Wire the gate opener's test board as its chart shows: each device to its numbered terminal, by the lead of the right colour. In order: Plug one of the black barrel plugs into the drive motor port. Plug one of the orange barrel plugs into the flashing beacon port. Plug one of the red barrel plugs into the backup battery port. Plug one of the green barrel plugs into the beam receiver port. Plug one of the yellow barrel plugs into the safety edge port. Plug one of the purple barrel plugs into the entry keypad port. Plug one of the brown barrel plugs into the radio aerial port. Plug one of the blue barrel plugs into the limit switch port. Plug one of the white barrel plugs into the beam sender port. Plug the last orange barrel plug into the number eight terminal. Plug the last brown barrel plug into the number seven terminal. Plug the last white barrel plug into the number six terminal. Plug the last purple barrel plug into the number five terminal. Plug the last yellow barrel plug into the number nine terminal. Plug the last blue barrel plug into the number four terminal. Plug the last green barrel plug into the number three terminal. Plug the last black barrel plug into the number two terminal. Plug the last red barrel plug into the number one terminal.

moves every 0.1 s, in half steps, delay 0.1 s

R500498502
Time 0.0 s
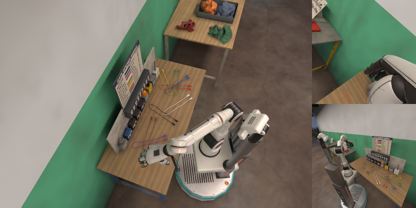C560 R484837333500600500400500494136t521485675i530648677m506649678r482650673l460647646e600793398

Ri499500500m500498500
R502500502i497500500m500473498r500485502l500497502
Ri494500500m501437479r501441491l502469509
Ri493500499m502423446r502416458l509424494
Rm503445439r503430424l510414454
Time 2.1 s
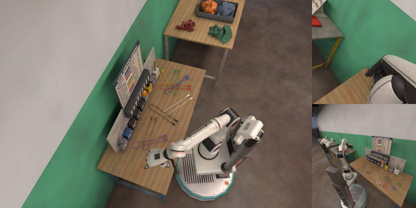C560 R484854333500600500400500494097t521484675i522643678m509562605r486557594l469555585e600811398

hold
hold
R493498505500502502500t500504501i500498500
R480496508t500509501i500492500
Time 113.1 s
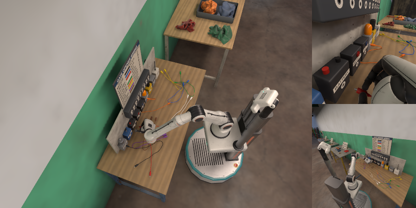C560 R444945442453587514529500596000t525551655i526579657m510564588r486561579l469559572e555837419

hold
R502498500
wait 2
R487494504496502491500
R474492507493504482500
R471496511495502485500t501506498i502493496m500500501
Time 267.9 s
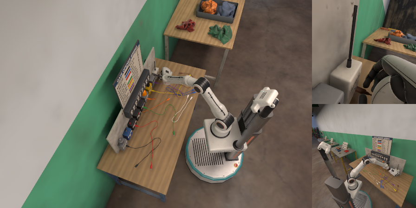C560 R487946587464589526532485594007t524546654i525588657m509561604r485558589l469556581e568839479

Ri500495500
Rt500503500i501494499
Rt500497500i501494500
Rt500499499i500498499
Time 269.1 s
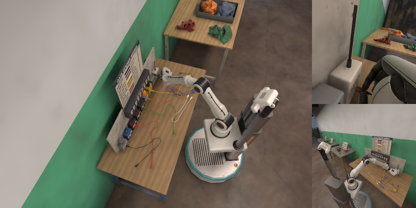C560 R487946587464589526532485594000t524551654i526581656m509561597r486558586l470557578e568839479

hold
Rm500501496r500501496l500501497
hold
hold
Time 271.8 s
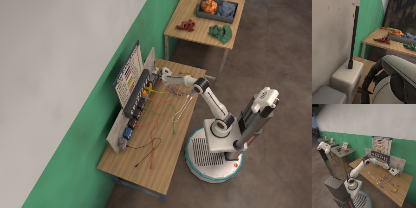C560 R486946587463589526533486593000t520553653i527581656m509564589r486561580l469559573e567840479

R484498497
hold
hold
R485496495500502498500
R485496493500504498500
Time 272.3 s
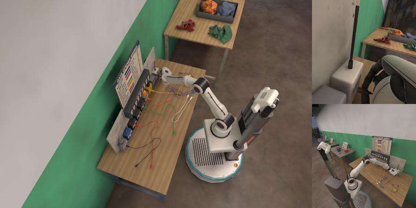C560 R486946587464589527533486593000t521553653i527581656m509564589r486561580l469559573e567840479

R485498491500506498500
R485498491500506500500
R487498493502506500500
R487498495502504498500
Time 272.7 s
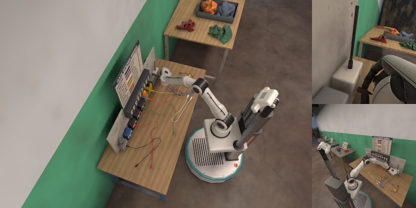C560 R486946586465589528539486591000t521553653i527581656m509564589r486561580l469559573e566841479

R486498497
R486496497
hold
R491498496
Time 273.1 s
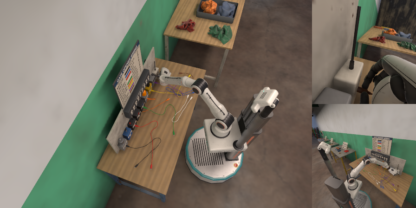C560 R485946587466589530541486590000t522553653i527581656m509564589r486561580l469559573e565842479

hold
hold
R494498499
R496498501
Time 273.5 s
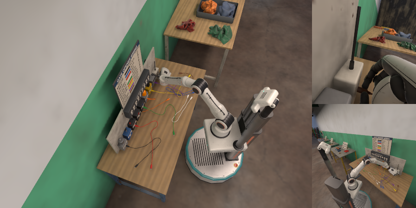C560 R485946587466589530541486590000t522553653i527581656m509564589r486561580l469559573e565842479

R500498500
R502500500
R502500500
R504500499
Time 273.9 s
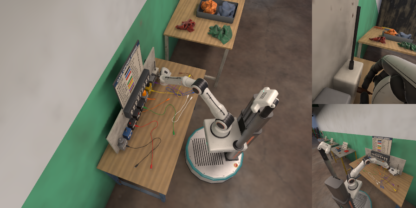C560 R485946587466589530540485591000t522553653i527580656m509564589r486561580l469559573e565842479

hold
hold
Rt502511495i501488494
R502498500t501504498i500496498
Rt500499500i500501500
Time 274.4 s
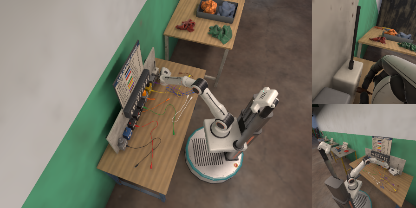C560 R485946587466589530540485591000t522553653i527580656m509564589r486561580l469559573e565842479

hold
R505498497t501499500i500502500
Rt501498500i500502500
R504498499t500494501i499506500m500499502r500499502l500499502
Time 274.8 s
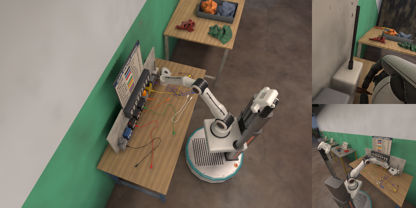C560 R486946587466589530540485591002t523550653i527583656m509564589r486561580l469559573e565841479

R505496497t501490502i498510500m500499508r500500505l501498505
R510486492t501492501i498507500m500497510r500498505l500498504
R515472487500502502500t501497500m500498510r500496506l501498508
R536456475500508502500i499500500m500500508r500497506
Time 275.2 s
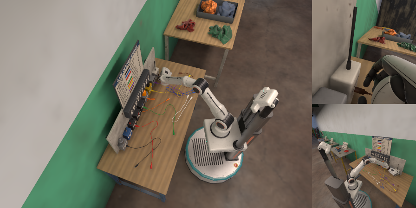C560 R487945586466589530540485590014t524541655i525591656m509561598r486559585l469557577e566840478

R559450461498516502500r500498505l501499505
R580450445497534505500m500501503r500500503l501500503
R593458433496552509500t501500500r500500503
R594468429496562509500m500500501
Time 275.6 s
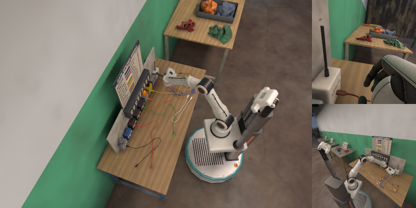C560 R501934577468588535558488581014t524542654i525591656m509562604r486557591l470555584e573830471

R591480433495566507500r500500502
R584490435495566505500
R584494435497568505500
R580500438497570504500
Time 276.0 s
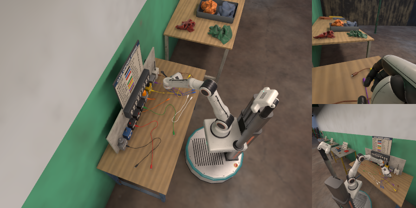C560 R521930563481587546589496544014t525542654i525591656m509562605r486557593l470556584e577824463

R577504444498570502500
R572508447498570500500
R569512451498570500500
R566514454496570497500
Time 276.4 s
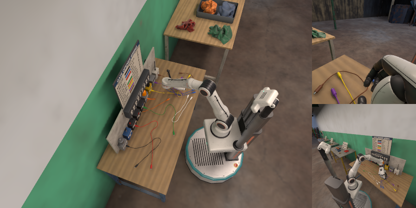C560 R539931550504587550600499494014t525542654i525591656m509562605r486557593l470556584e575826464

R566520458497570493500
R560526465496566491500
R559530471496562491500
R553536480494550491500
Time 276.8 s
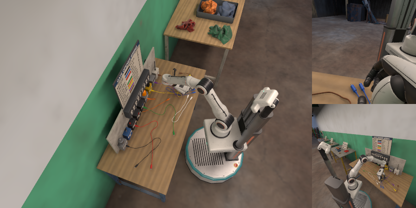C560 R554936541531587539584495446014t525542654i525591656m509562605r486557593l470556584e572831471

R545542491494536491500
R531536500495522493500
R520524504497508495500
R510512502498502498500
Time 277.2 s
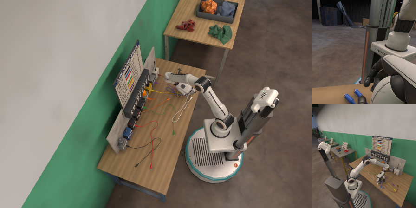C560 R563944539544586527568488428014t525542654i525591656m509562605r486557593l470556584e570839481

hold
hold
hold
R512506513
R525514526498500502500
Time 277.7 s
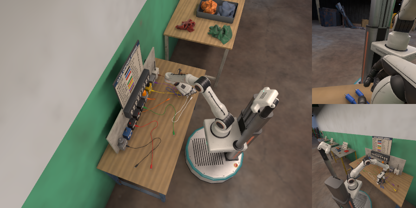C560 R564945540544586527568487428014t525542654i525591656m509562605r486557593l470556584e570840482

R531522531
R527526528
R515528515
R505528503
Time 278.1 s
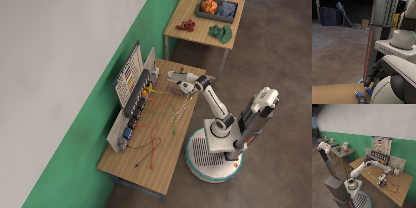C560 R570951546544586525568486428014t525542654i525591656m509562605r486557593l470556584e571843486

R500524498
R500518498
R500508498
R501504496
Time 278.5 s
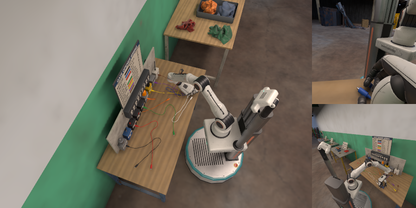C560 R570955547544586526568486428013t525542654i525591656m509562605r486557593l470556584e570846488

hold
Ri499501501
Rt499503500i499499501
Rt500505500i500496501
hold
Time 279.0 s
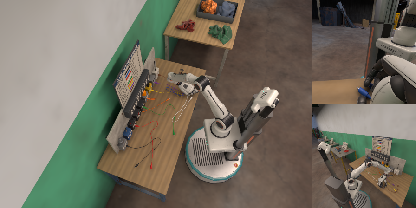C560 R570955547544586526568487428012t525543654i525590656m509562605r486557593l470556584e570846488

Ri501496500
Rt499502500i500495500
Rt499502500i500495500
Rt499503500i500495500
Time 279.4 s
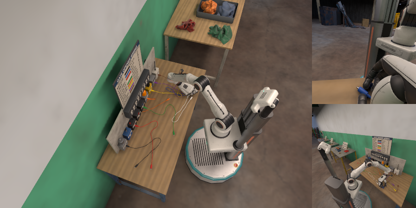C560 R569956547544586526568487428005t525547654i525585657m509562605r486557593l470556584e570846488

Rt499503500i501495500
Rt499504500i501495500
Rt499499500i500499499
Rt499503499i500496498m500500499r500501499l500500499
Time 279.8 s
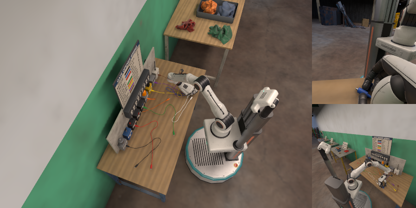C560 R570956547544586526568487428001t525549654i526580657m509562605r486557593l470556584e570846488

Rt500507497i501493496m500500496r500501496l500500496
Rt501509497i502491496m500500495r500500496l501500496
Rt501509497m500500495r500500496l501501496
Rm500500495r500500496l501501496
